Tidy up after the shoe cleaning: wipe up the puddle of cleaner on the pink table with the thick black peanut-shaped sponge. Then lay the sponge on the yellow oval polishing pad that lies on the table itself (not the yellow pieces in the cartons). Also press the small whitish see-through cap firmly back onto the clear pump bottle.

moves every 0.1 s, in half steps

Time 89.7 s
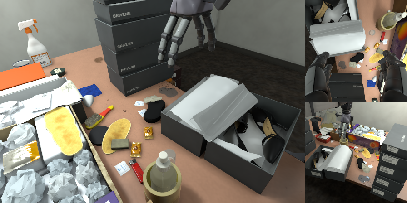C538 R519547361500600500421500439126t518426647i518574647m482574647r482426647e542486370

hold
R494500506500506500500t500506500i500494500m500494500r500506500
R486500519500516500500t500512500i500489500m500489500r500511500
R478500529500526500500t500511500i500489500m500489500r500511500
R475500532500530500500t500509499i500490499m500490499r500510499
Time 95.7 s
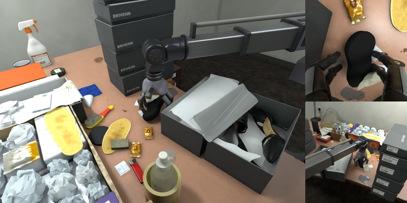C538 R496620390499600500404500527074t518455647i518545645m482546646r482455646e521558395

hold
Ri500500502
Rm500498501
Ri500500503
Rm500497501
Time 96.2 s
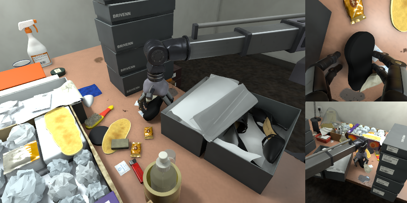C538 R497620390498600500404498527075t518455647i518546645m482547647r482455646e522559395

R500500500i500499503
R500494500
R498492499m500497500
Rm500497500
Ri500500499m500497500
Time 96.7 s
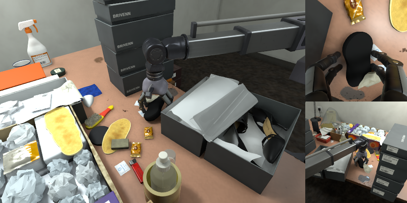C538 R497619390500600500404500527074t518455647i518545648m482545647r482455646e521558395

hold
R500500500500500500500m500498500
hold
Rt500496500i500504500m500503500r500496500
R496500501m500504500
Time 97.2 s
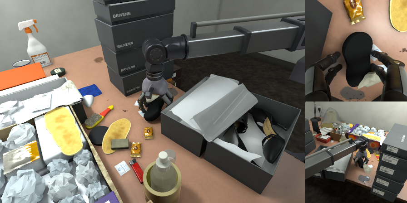C538 R496619390500600500404500527075t518454647i518546647m482544647r482455646e521558395

R492500499m500505500
Rr500498500
R498500499m500502500
hold
hold
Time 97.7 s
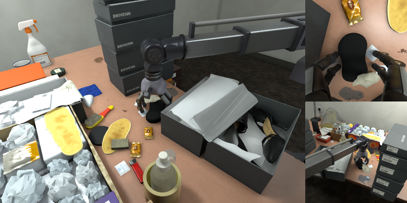C538 R495619390500600500404500527081t518451647i518548647m482549647r482451646e520558395

hold
R504500499t500504500i500497500m500496500r500504500
R507500498t500510500i500491500m500491500r500510500
R507500498t500512500i500489500m500488500r500512500
Ri500488500m500488500r500512500
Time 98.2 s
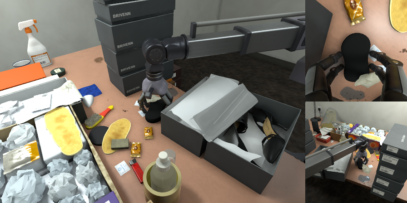C538 R496619390500600500404500527066t518460647i518541647m482542647r482459646e521558395

R500500500t500510500i500489500m500489500r500510500
Rt500504500i500495500m500495500r500505500
Rt500505500i500494500m500495500r500505500
Rt500505500m500495500r500505500
hold
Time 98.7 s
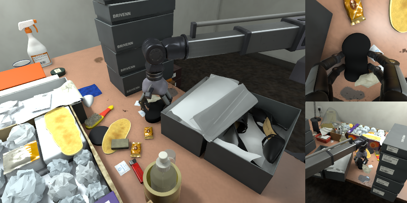C538 R496619390500600500404500527051t518466647i518534647m482536647r482465647e521558395

Rt500504499m500494499
Rt500505499i500494499r500505499
Rt500507498i500489498m500490498r500509498
hold
Rt500506499i500491498r500509499
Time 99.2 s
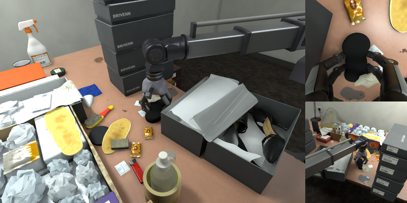C538 R496619390500600500404500527044t518470646i518529647m482532646r482469646e521558395

Rt500506499i500492498m500492499r500508499
Rm500493499
R500492500t500504499i500495499m500495499r500505499e500492500
R500478500i500496500m500496500r500504500e500478500
R500460500t500503500i500497500m500497500r500503500e500464500
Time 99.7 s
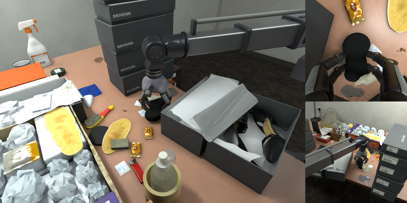C538 R496617390500600500404500527042t518471646i518529646m482532646r482470646e521555395

R500448500t500502500i500497500m500498500r500502500e500458500
R500442500i500497499e500456500
R500444500i500497499r500502499e500456500
R500444500i500497499m500497499e500458500
R500444500t500502499e500458500
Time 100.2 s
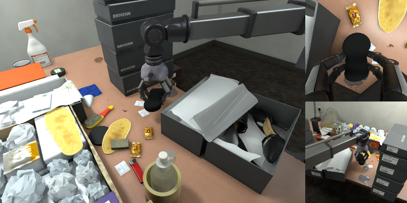C538 R496605390500600500404500527045t518470647i518531647m482534647r482467647e521543395

R500444500t500503499m500496499r500504499e500456500
R500448500t500504499i500494499m500494499r500506499e500456500
R500460500t500507499i500491498m500491499r500509499e500460500
R500476500i500490498m500490499r500510499e500478500
Rr500508499
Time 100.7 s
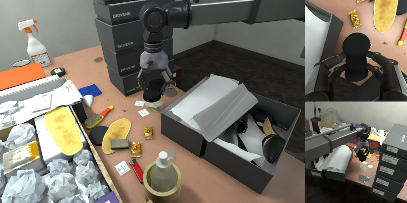C538 R497594390500600500404500527041t518471647i518529646m482531647r482470646e521532395

Rt500504499i500494499m500494499r500505499
R500502500i500495499m500496499r500504499
Rt500503500i500497500m500497500r500503500
Rt500502500m500497500r500503500
R507500513500492500500i500497500m500497500r500502500
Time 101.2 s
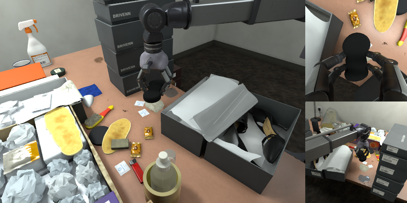C538 R497594390500600500403500526043t518470647i518530647m482532647r482469647e521532395

R514500528500482500500i500497499m500497499
R519500540500474500500
R523500547500468500500m500497499
R524500550500464500500t500502499r500503499
R524500550500464500500
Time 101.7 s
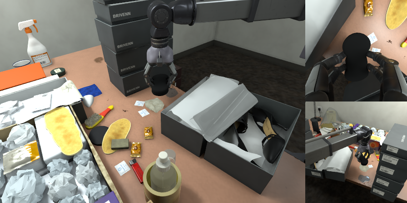C538 R502594402500600500400500498045t518470647i518531647m482534647r482468647e527532404

R524500552500464500500
R524500550500466500500t500504499i500495499m500495499r500505499
R526500550503466499500t500507499i500491499m500491499r500509499
R524500550503466499500t500508498i500490498m500490498r500510498
R522500549500466500500t500507499
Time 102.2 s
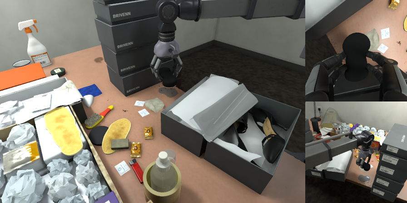C538 R509594414500600500405500469042t518471647i518529647m482532647r482470647e533532416

R524500550500466500500t500504499i500494499m500494499r500506499
R524500550500466500500t500503500i500496500m500496500r500503500
R524500550500466500500t500502500i500497500m500497500
R522500545500470500500m500497500r500502500
R518500535500476500500t500502499i500497499
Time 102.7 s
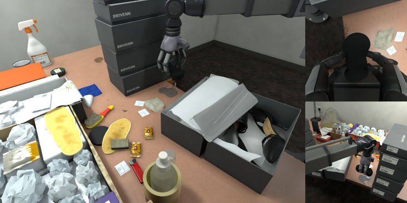C538 R516594428500600500421500439043t518471647i518530647m482532647r482469647e540532428

R510500522500484500500m500497499
Rr500503499
Ri500497499
hold
Rt500505499i500493499m500494499r500506499
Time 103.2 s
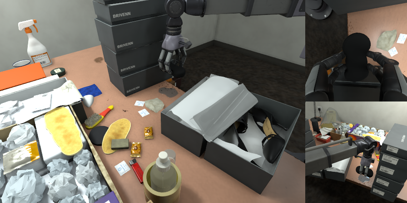C538 R516594430500600500424500435045t518470647i518531647m482534647r482468647e541532431

R500508500t500506499i500491499m500492499r500508499e501508498
R500520500e501520498
R500536500i500494499m500493499r500506499e501534498
R500548500t500503499i500496499m500495499r500504499e501542498
R500556500m500496499e500544500
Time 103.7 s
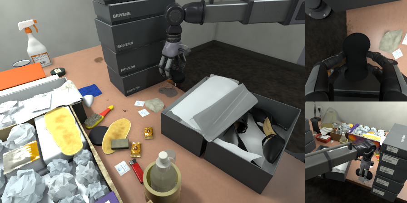C538 R516602430500600500424500435042t518471646i518529647m482532647r482469647e541539430

R500558500i500497499m500497499r500503499e500544500
R500556500t500503500m500497500e500544500
R500558500r500503500e500544500
R500556500t500503500e500544500
R500554500i500496500e500544500
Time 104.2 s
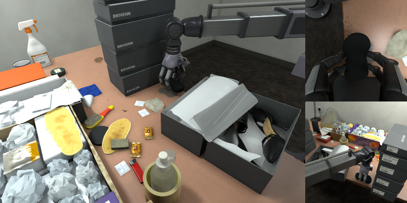C538 R516615430500600500424500435044t518470647i518530647m482534647r482468647e541552430

R500548500t500503499m500496499e500544500
R500532500i500497499r500504499e500532500
Ri500496499r500503499
hold
R500498500t500505499i500493499m500494499r500506499
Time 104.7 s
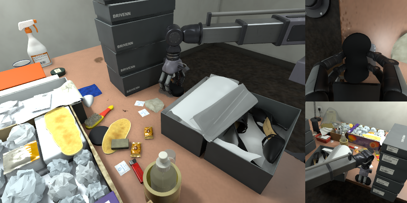C538 R516620430500600500424500435045t518470647i518531647m482534647r482467647e542558430

Rt500507499i500490499m500491499r500509499
Rm500490499r500510499
Rt500505499i500492499m500492499r500508499
Rt500503499i500495499m500495499r500505499
R504500495i500496499r500504499
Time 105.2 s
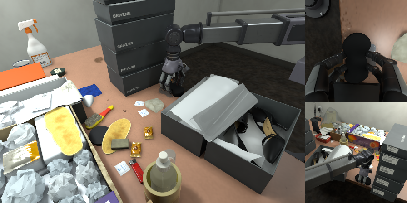C538 R516620430500600500424500435041t518472647i518528647m482531646r482470647e542558430

R510500488i500497499m500497499r500503499
R514500483t500503500m500497500r500503500
R514500483t500502500m500497500r500503500
R514500483i500497500r500503500
R514500483
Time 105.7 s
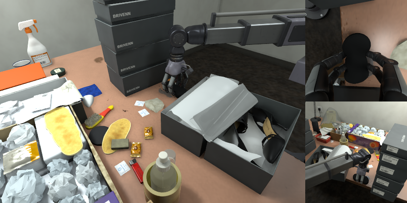C538 R520620426500600500424500435044t518470647i518530647m482533647r482469647e545558427

R500500487496500505500r500503499
R483500493490500512500m500497499
R473498498489500515500
R468496500488500517500
R466494500486500517500m500496500
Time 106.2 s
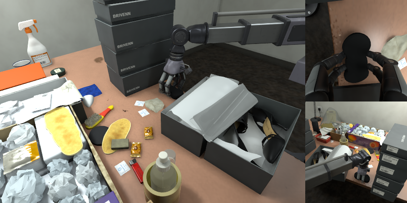C538 R514619424488599491425485436045t518470647i518531647m482534647r482468647e547558429

R468494500487500515500
R477498501496500505500
R485502500506500495500
R490506497511500487500
R492506499514500483500
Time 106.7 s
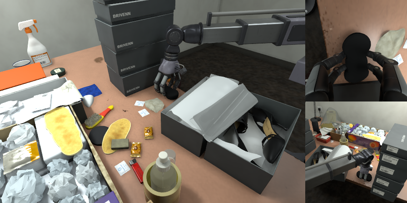C538 R509619424490599493424488436045t518470647i518531647m482534647r482468647e542558430

R492506499514500483500
R494502498512500483500
R496500499507500490500
hold
hold
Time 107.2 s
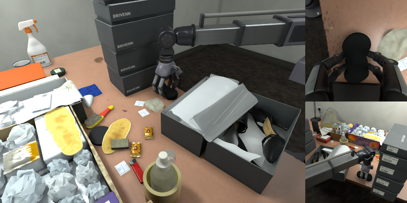C538 R509620424500600500424500435045t518470647i518531647m482534647r482468647e534558425

hold
R506502494
R512502487
R514500481
R515500480
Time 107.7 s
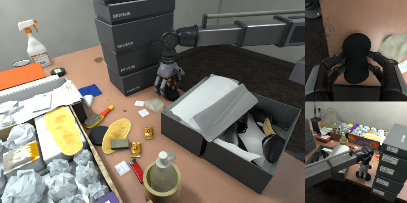C538 R511620421499600500424499435045t518470647i518531647m482534647r482468647e536558423

R516500482
R516500482
R514500483
R513500485
hold
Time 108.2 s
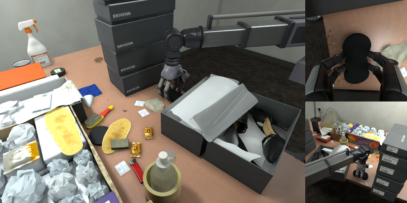C538 R515620417499600500424499435045t518470647i518531647m482534647r482468647e540558419

R503500497
R501500498
hold
hold
hold
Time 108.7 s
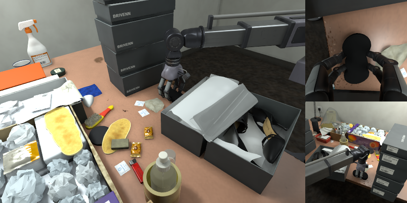C538 R515620417499600500424499435045t518470647i518531647m482534647r482468647e540558419

R500494500e498494499
R500480500e498480499
R500464500e498466499
R500452500e498458499
R500452500e498456499
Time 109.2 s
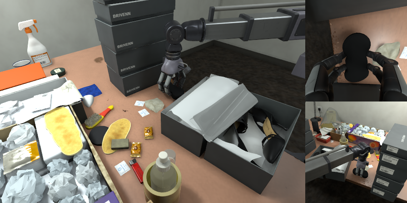C538 R515612417500600500424500435045t518470647i518531647m482534647r482468647e540552419

R500458500e498458499
R500474500e498474499
hold
hold
R485502487501508498500
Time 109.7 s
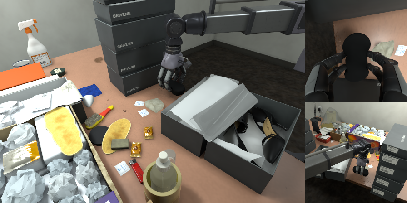C538 R515607417500600500423500436045t518470647i518531647m482534647r482468647e540546419

R469500471501518498500
R453500458500526500500
R445500449500532500500
R440500443500536500500
R441500441499536502500
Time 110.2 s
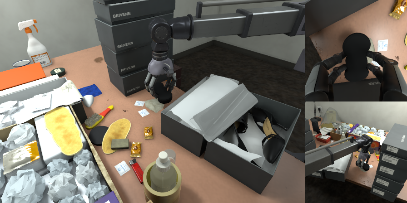C538 R500607403500600500408500460045t518470647i518531647m482534647r482468647e527546408

R438500443499536502500
R440500443500536500500
R438500443500536500500
R438500443499536502500
R438500443497536501500
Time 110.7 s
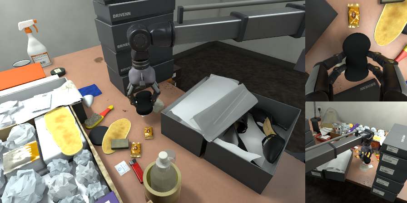C538 R484607388500600500400500493045t518470647i518531647m482534647r482468647e510546394

R438500443498536499500
R439500441500536500500
R439500441500538500500
R442500444500536500500
R442500446499534502500
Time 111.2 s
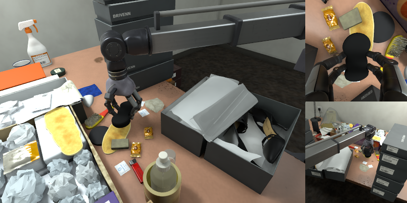C538 R467607372500600500404500528045t518470647i518531647m482534647r482468647e493546379

R453500456499528502500
R466500468500520500500
R484500484500510500500
hold
hold
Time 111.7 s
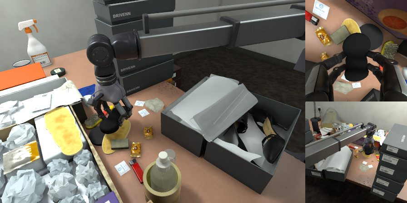C538 R461607366500600500408500540045t518470647i518531647m482534647r482468647e485546373

hold
R500510500e498510499
R500526500e498526499
R500540500e498538499
R500542500e498542499
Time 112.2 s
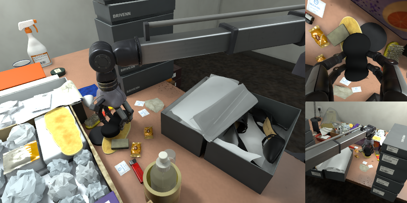C538 R461612366500600500408500540045t518470647i518531647m482534647r482468647e485551373

R500532500e498532499
R500516500e498516499
hold
hold
Ri500496499r500503500
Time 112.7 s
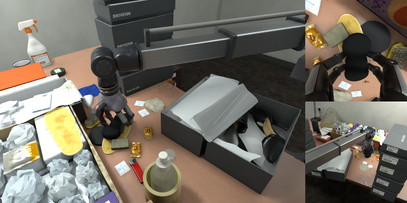C538 R461617366500600500408500540045t518470647i518531647m482534647r482468647e485555373

Rt500500499i500499499m500498499r500501500
Rt500493500i500505500m500503500r500495500
Rt500489500i500510500m500507500r500492500
Rt500491500i500509500m500506500r500492500
Rt500494499i500507499m500505499r500494499
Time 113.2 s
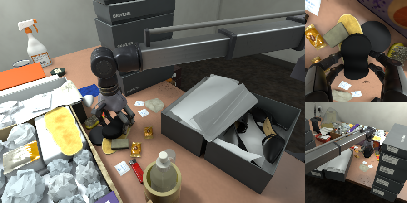C538 R461617366500600500408500540066t518459647i518540647m482541647r482459647e485555373

Rt500498500i500503500m500502500r500497500
Ri500501500m500501500r500499500
Rr500501500
Rr500501500
Rm500499500
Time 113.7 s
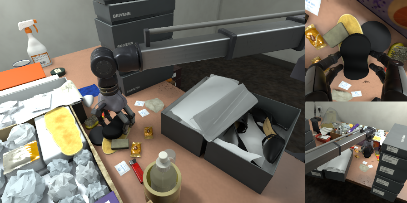C538 R461617366500600500408500540069t518457647i518542647m482543647r482458647e485555373

hold
hold
R500496500
R500484500e498484499
R500466500e498468499
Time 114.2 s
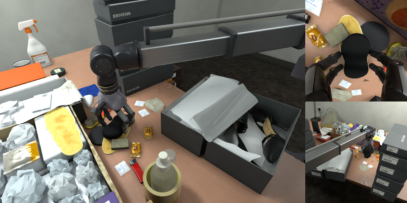C538 R461614366500600500408500540069t518457647i518542647m482542647r482458647e485554373

R500454500e498458499
R500446500e498454499
R500448500e498456499
R500454500e498456499
R500466500e498466499
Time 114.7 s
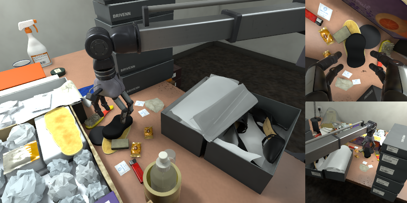C538 R461602366500600500408500540069t518457647i518542647m482542647r482458647e485541373

hold
hold
R511502491500504500500t500501500i500499500m500499500r500501500
R525500481500506500500t500507500i500493500m500493500r500507500
R539498468500508500500t500503500i500498500m500498500r500502500
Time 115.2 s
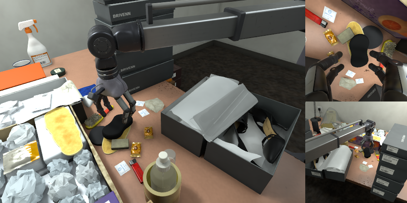C538 R465601363500600500409500542062t518461647i518539647m482539647r482461647e488540371

R554500456500510500500t500504499i500493499m500493499r500507499
R569500446500514500500t500502500i500498500m500498500r500502500
R578500439500516500500t500505500i500495500m500495500r500505500
R583500436500518500500t500505500i500496500m500496500r500504500
R583500436500518500500t500503500i500495500m500495500r500505500
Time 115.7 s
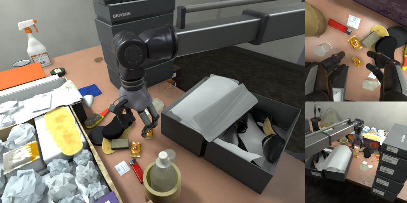C538 R485601347499600500417499555051t518467647i518534647m482533647r482467646e506540358

R583500436499518497500t500505499i500491499m500491499r500509499
R578500439499516497500t500502500i500498500m500498500r500502500
R570500445500514500500t500500501i500501500m500502500r500498500
R559500454500512500500t500498500
R542500467500510500500t500499500
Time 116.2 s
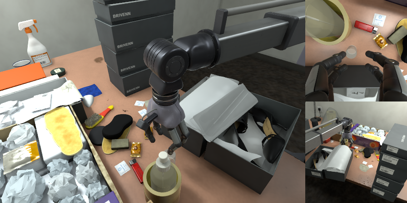C538 R504601332500600500425500566047t518468647i518531646m482531646r482468646e525540344

R525500481
R511500491498502499500
R503500497
hold
hold
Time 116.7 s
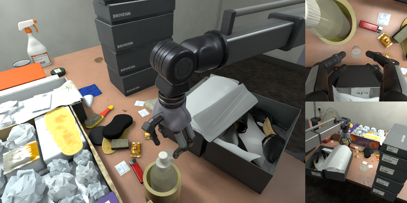C538 R506601330500600500426500568047t518468647i518531646m482532646r482468646e528540342

R500504500
R500516500e500516500
R500534500e500532500
R500548500e500542500
R500552500e500546500
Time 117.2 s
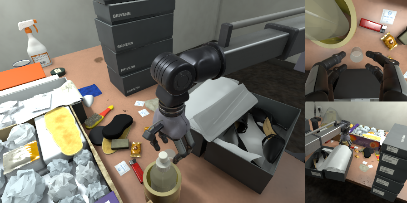C538 R506609330500600500426500567047t518468647i518531646m482532646r482468646e528546342

R500548500e500544500
R500538500e500538500
R500522500e500522500
hold
hold
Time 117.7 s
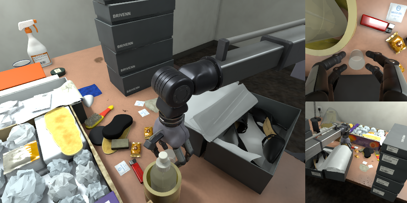C538 R506615330500600500426500567047t518468647i518531646m482532646r482468646e528554342

hold
hold
Rt500504500i500496500m500496500r500503500
Rt500505500i500495500m500495500r500504500
Rt500505500r500504500
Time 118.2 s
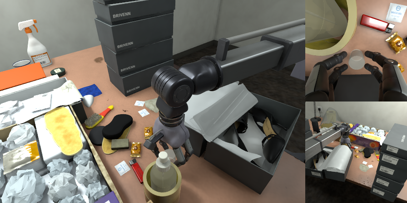C538 R506615330500600500426500567040t518472647i518528646m482528646r482471646e528554342

Rt500505500i500495500m500495500r500504500
Rt500505500i500495500m500495500r500504500
Rt500505500r500504500
Rt500505500i500496500m500496500r500504500
Rt500505500i500496500m500496500r500504500
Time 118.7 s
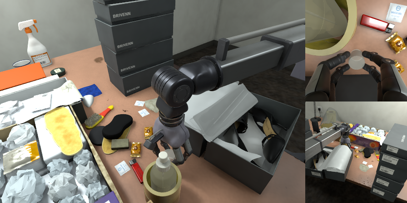C538 R506615330500600500426500567026t518480647i518522646m482522646r482476646e528554342

Rt500505500i500496500m500496500r500504500
Rt500505500i500496500m500496500r500504500
Rt500505500i500495500m500496500r500504500
Rt500499500i500500501m500501500r500504500
Ri500501500m500501500r500504501
